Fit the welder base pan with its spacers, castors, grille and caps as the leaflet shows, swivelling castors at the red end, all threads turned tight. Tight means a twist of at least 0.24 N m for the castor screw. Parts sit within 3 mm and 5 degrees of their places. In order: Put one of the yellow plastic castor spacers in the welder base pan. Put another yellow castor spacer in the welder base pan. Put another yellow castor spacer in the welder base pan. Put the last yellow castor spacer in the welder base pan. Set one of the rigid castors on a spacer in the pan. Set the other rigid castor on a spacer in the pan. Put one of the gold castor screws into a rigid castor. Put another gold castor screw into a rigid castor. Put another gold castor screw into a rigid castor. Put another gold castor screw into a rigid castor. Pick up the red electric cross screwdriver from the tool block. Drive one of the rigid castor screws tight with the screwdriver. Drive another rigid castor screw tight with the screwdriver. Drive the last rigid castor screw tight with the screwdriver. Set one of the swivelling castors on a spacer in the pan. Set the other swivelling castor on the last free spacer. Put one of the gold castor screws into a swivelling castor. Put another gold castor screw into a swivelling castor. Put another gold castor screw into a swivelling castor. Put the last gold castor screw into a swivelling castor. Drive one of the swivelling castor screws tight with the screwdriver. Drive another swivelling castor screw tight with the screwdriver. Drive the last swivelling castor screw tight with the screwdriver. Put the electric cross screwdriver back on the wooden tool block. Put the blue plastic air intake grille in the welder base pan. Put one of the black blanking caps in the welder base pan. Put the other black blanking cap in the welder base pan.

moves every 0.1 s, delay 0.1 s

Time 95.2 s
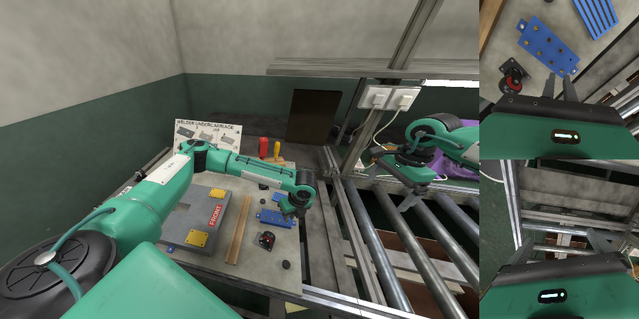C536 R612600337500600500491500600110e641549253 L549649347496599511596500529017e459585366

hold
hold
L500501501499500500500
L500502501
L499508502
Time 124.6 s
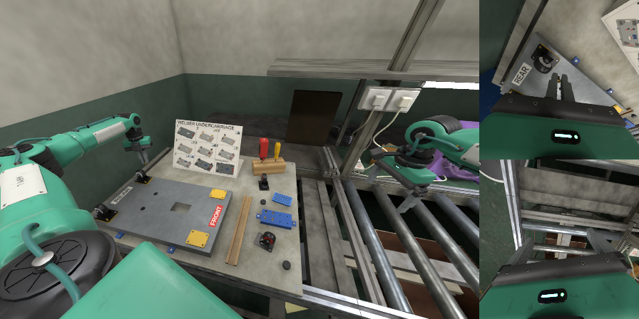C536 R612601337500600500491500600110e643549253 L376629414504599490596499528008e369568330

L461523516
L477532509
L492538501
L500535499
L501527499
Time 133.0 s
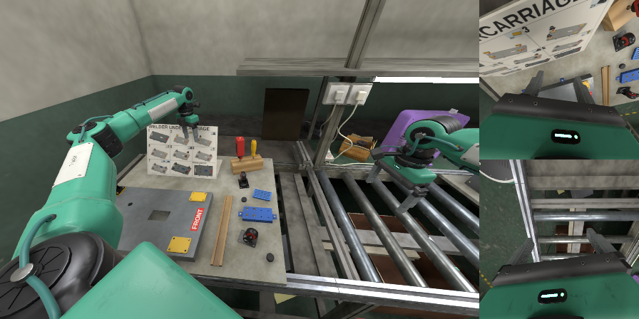C536 R612601337500600500491500600110e642549252 L440605432501600496581497442062e395564354

L554498511501517500500
L554500510501517499500
L553501511502517499500
L553502511502517500500
L554501510501517500500
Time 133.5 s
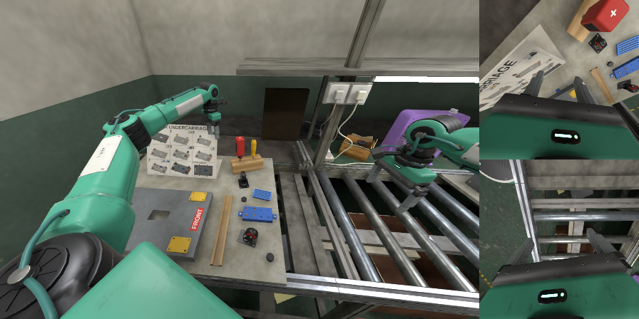C536 R612601337500600500491500600110e642549252 L468603437500600498560498420062e414562363

L555501510501517500500e543492510
L553502510501517500500e543491507
L549501510501515500500
L542502509501513500500
L525501507501508500500
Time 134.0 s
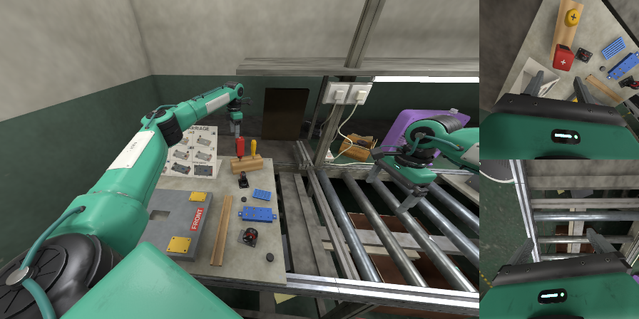C536 R612601337500600500491500600110e642549252 L494603441500600499534499406062e438560368

L509502504
hold
hold
L500513503
L501523504
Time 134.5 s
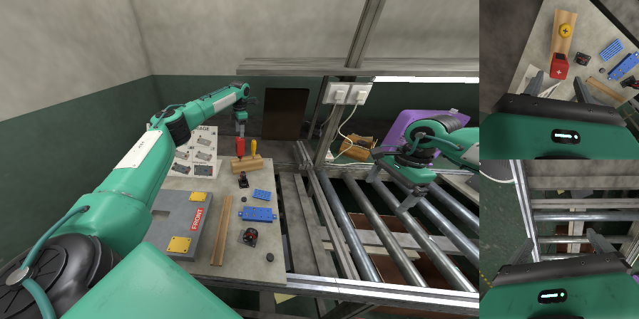C536 R612601337500600500491500600110e642549252 L499602442500600500529500404062e445560369

L501531504500501500500
L500532503
L500533502
L500532503
L500531503e495507499
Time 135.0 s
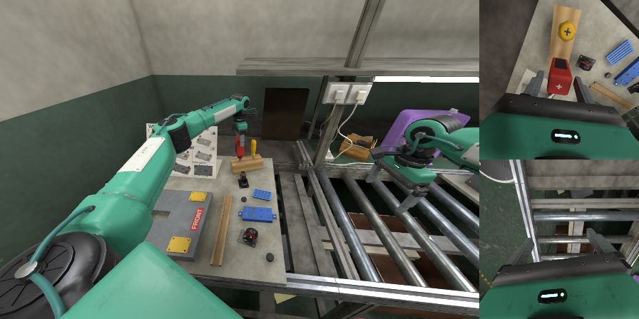C536 R612601337500600500491500600110e642549252 L499617442500600500528500404062e444567369

L500529502
L500518502
L500508502
hold
L500502503500500500460
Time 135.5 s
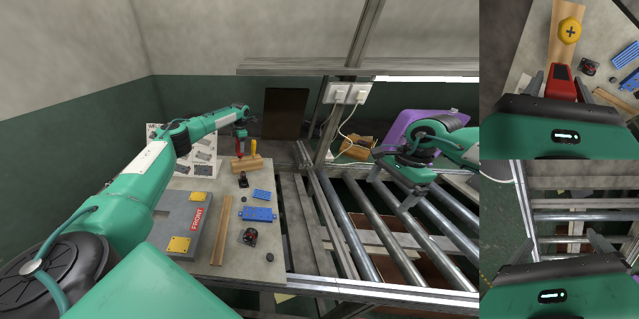C536 R612601336500600500491500600110e642549252 L499626442500600500528500404062e444571369

L500502503500500500460
L500502503500500499460
L500502502500500499460
L500502502500500500490
L500502502500500500490
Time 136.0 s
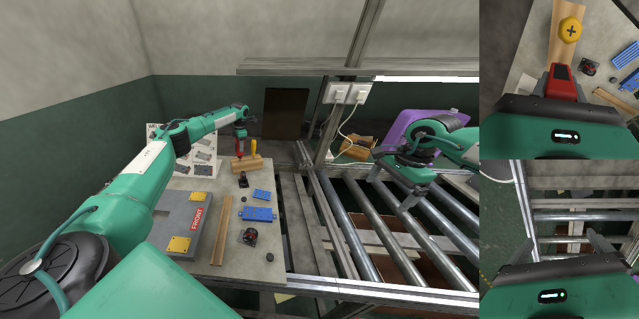C536 R612601337500600500491500600110e642549252 L499626442500600501528501404042e444571369

L500502502499500500490
hold
hold
hold
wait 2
L500488502
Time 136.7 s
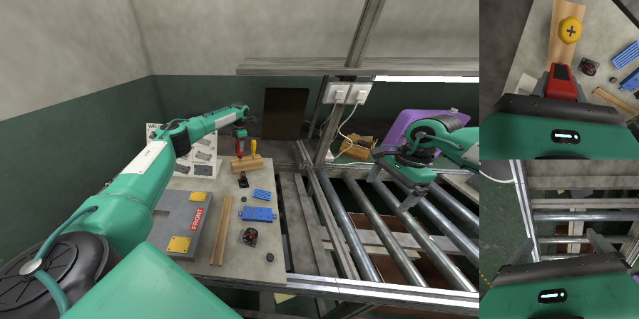C536 R612601336500600500491500600110e642549252 L499626442500600501528500404042e444571368

L500471502
L500455502
L499450501
L492455495500505500500
L482465488500510500500e468481497
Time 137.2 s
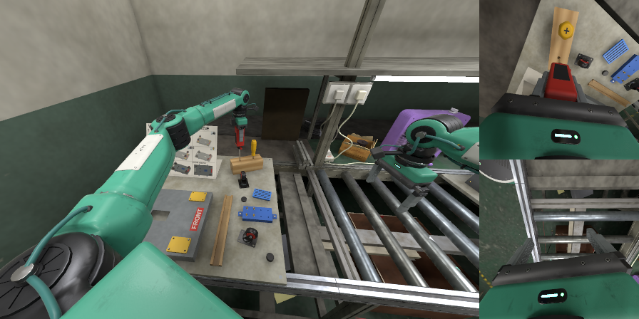C536 R612600336500600500491500600110e642549252 L499607441500600500528500404042e444564369

L472477481500512500500e451486493
L467485475500511500500e446491491
L466489472499511500500e447495488
L467490473499511500500e453497487
L471490477499510500500e459497486
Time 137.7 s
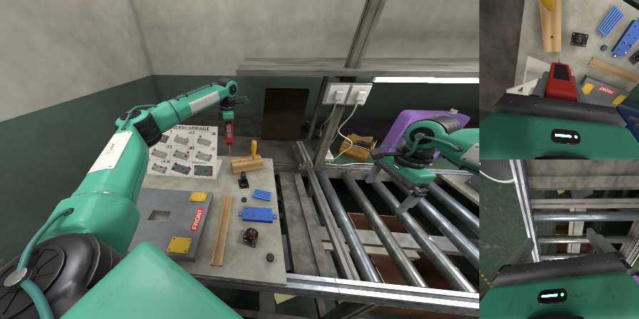C536 R612601336500600500491500600110e642549252 L484597429500600501508501400042e422560365

L476493481499508500500e469497489
L486497489499505500500
hold
hold
hold
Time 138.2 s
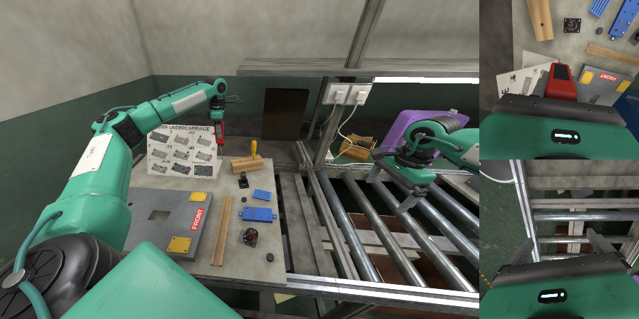C536 R612601337500600500491500600110e642549252 L476594422500600500498500400042e409559361

hold
hold
L499500501
L500500501
hold
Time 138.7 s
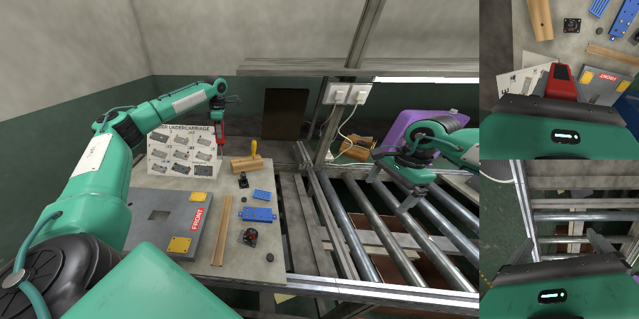C536 R612601337500600500491500600110e642549252 L476594422500600500498500400042e409559361

hold
B499502505
B497509518
B493518537
B489526552
B487529559
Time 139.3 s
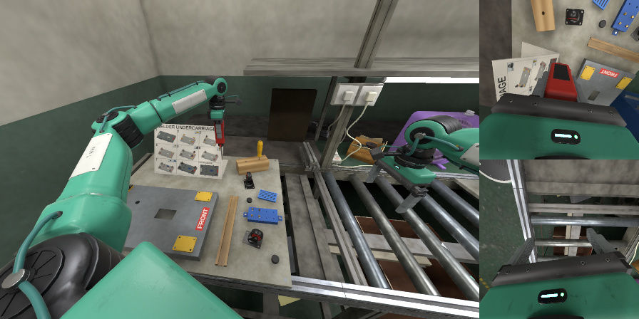C536 R611602337500600501491499600110e639549253 L475593422499600501498501400042e406559361

B488527556
B490522546
B494514529
B498507515
B499509518
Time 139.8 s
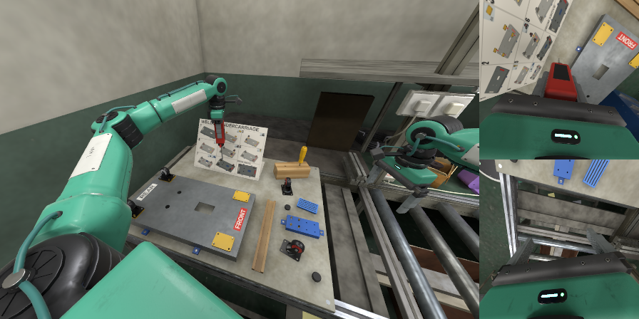C536 R613601336501600500491500600110e644549252 L477594421501600500498500400042e411559361

B498518534
B496527550
B495531558
B495531557
B496526547
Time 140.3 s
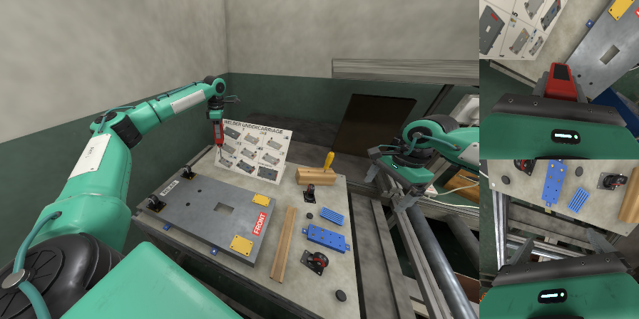C536 R610601337500600500491500600110e640549252 L474594421500600500499500400042e406559360

B497516530
hold
hold
hold
hold
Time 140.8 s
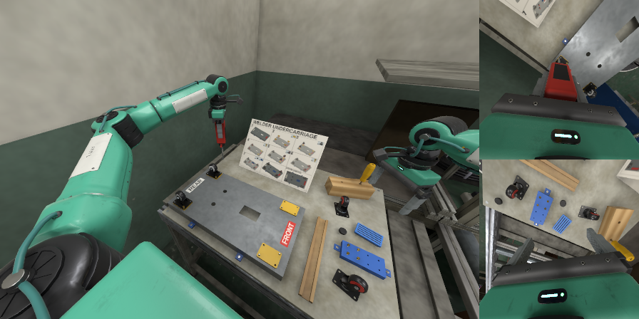C537 R614601334501600500491500600110e645549246 L478595419500600500498500400042e411558357

hold
hold
hold
hold
hold
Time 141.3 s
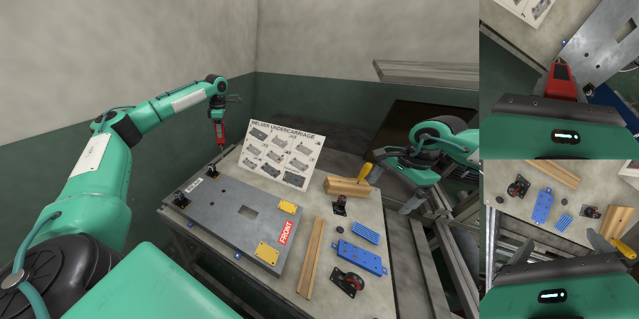C536 R613601335500600500491500600110e644549248 L477594420500600500498500400042e410559359

hold
L488498492
L477497483
L469503477
L470514477499500501500
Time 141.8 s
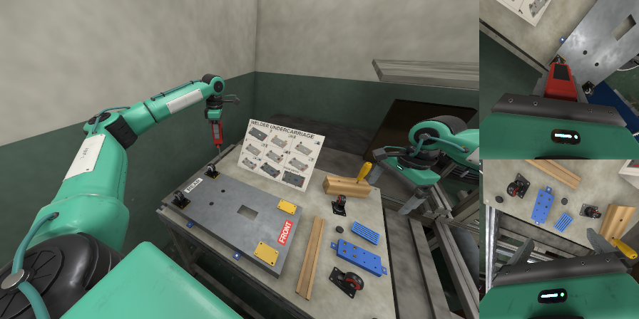C536 R613601335500600500491500600110e643549249 L472593416500600501498501400042e404559356

L480529486
L493539496
L500539501
L501530502e499505499
L499517501e499499499
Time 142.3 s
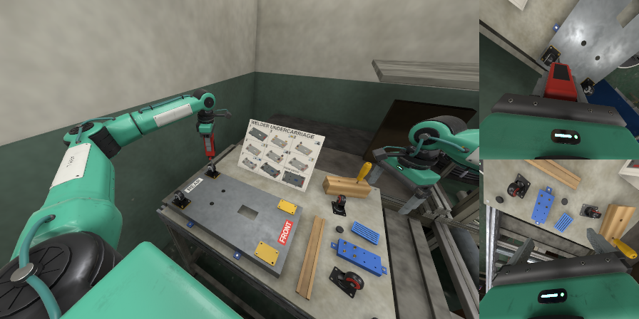C536 R613601335500600500491500600110e644549249 L465605409499600500498500400042e395565351

Le499500500
hold
hold
L502506503
L504510504
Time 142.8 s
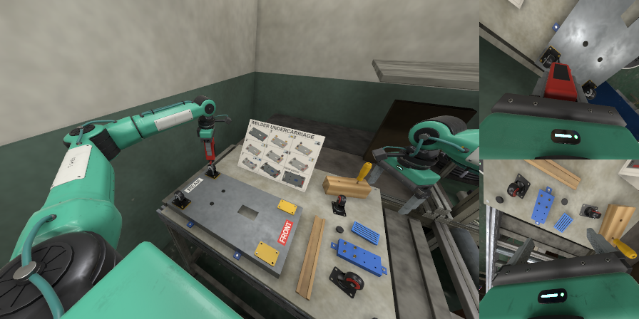C536 R613601335500600500491500600110e644549249 L464611409499600500498500400042e394565351

hold
L500503502
hold
hold
hold
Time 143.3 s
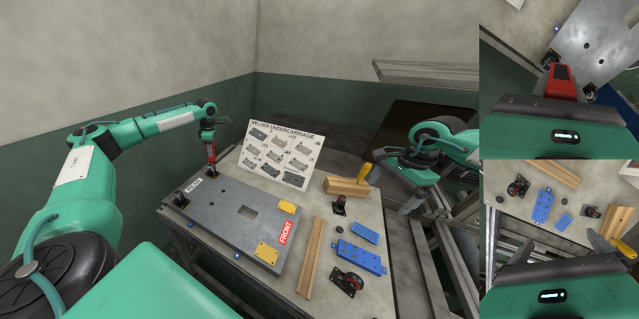C536 R613601335500600500491500600110e644549249 L465614410499600500498500400042e395566351

L500504501
L500506501
L500508501
L500508502
L500510502
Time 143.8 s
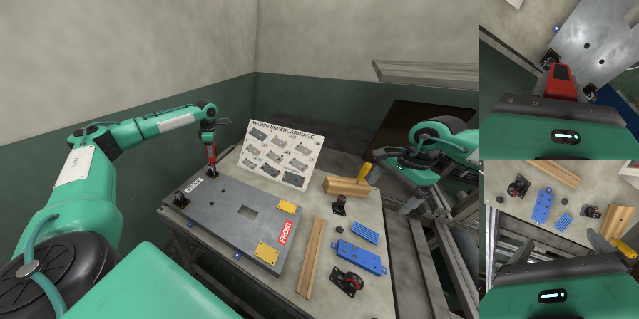C536 R613601335500600500491500600110e644549249 L465615410499600500498500400042e395567352

L500511502
hold
L499511502
L499512502
hold
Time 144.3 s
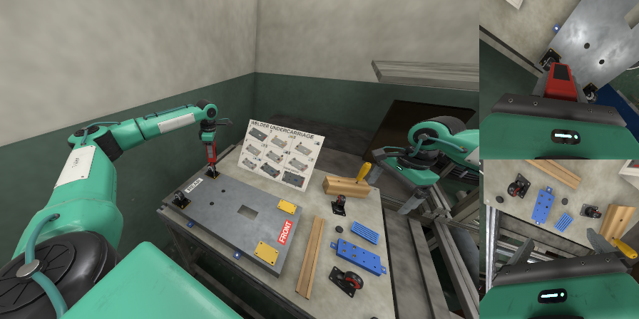C536 R613601335500600500491500600110e644549250 L465615411499600500498500400042e395567352

L500511502
hold
hold
L499511502
hold
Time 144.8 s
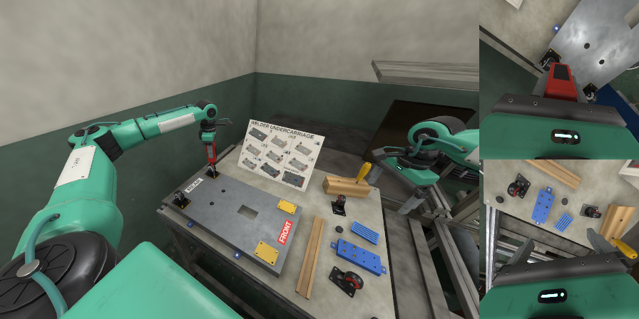C536 R613601335500600500491500600110e644549250 L465615411499600500498500400042e395567352

hold
hold
hold
L500511502
hold
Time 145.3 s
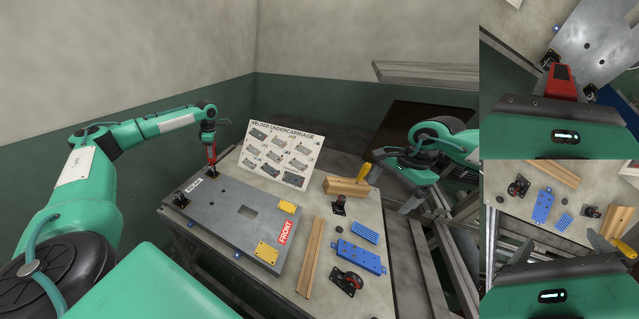C536 R613601335500600500491500600110e644549250 L465615411499600500498500400042e395567352

hold
L499511502
hold
hold
L500511502
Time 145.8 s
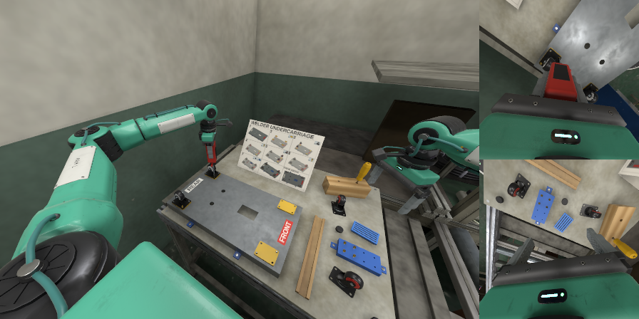C536 R613601335500600500491500600110e644549250 L465616411499600500498500400042e395567352

hold
L500511502
L499511502
hold
hold
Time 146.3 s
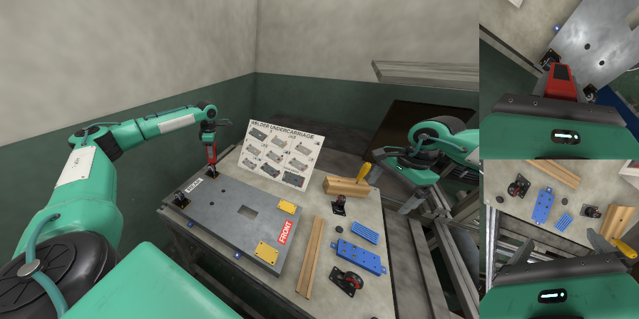C536 R613601335500600500491500600110e644549250 L465616411499600500500500400042e395567352

L500506502500500500500
L500499502500498500500
L500486502500498500500
L499469501
L499453500
L499450502
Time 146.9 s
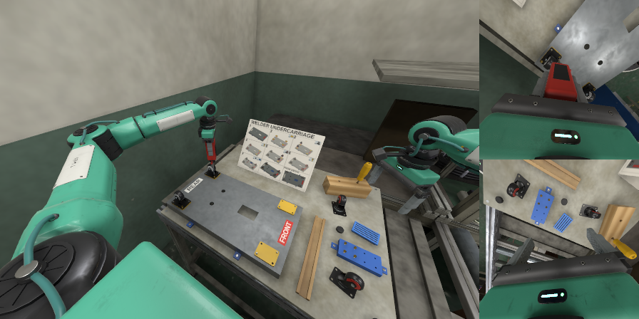C536 R613601335500600500491500600110e644549249 L465610410499600500503500400042e395566351

L493460517500501500500
L486475531500502500500
L482497539500503500500e513493507
L483517537500503500500e511499506
L489533525e504507502
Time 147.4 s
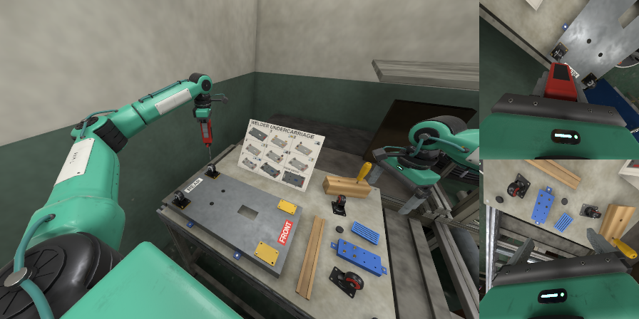C536 R613601335500600500491500600110e644549249 L461593420499600500500500400042e400560354

L495542511e498513500
L499540502e496512498
L500531501e496509499
L500518501e498505499
Le499501500
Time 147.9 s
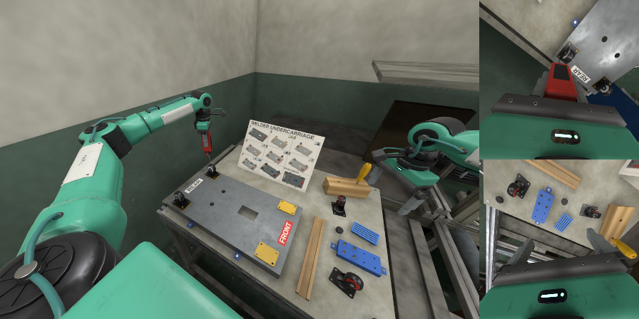C536 R613602335500600500491500600110e644549249 L458611426499600500499500400042e401566355

hold
hold
L499506502
L499510502
L499508501
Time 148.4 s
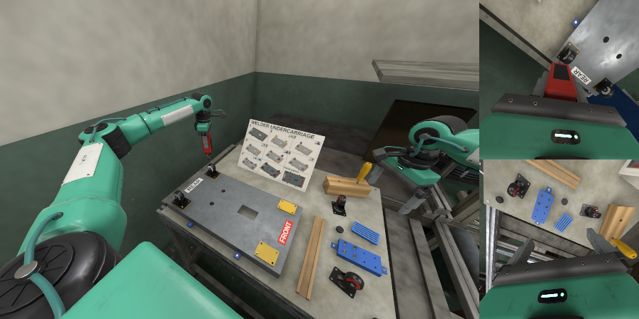C536 R613601335500600500491500600110e644549249 L458612426499600500499500400042e400566355

hold
L500501501
hold
hold
L500503501
L500506501
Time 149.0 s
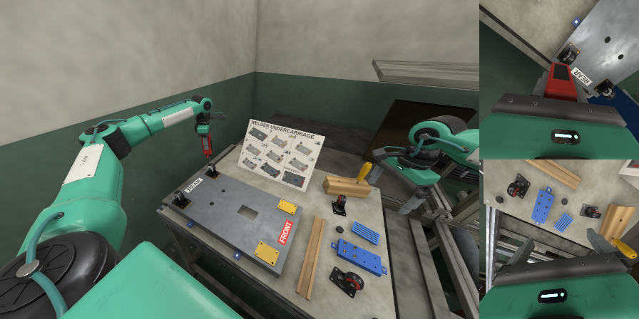C536 R613601335500600500491500600110e644549249 L458614426499600500499500400042e400567354

L499508501
L499510502
L499511502
L499512502
hold
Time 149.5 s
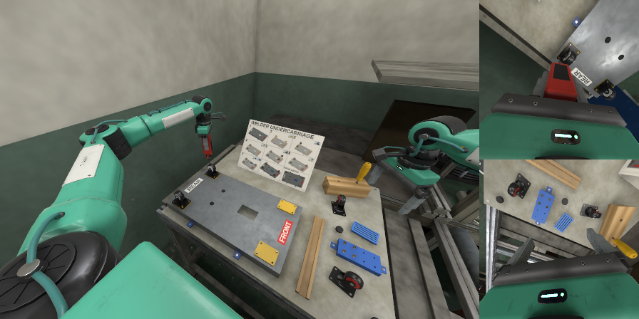C536 R613601335500600501491500600110e644549250 L458615426499600501499501400042e400567355

L499512502
hold
hold
L499512502
hold
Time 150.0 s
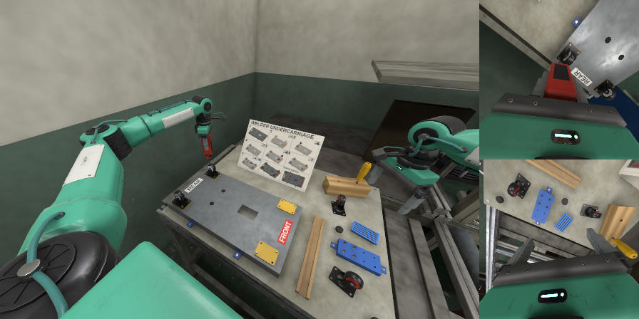C536 R613601335500600500491500600110e644549250 L458615426499600501499501400042e400567355

L499512502
hold
hold
hold
L499512502
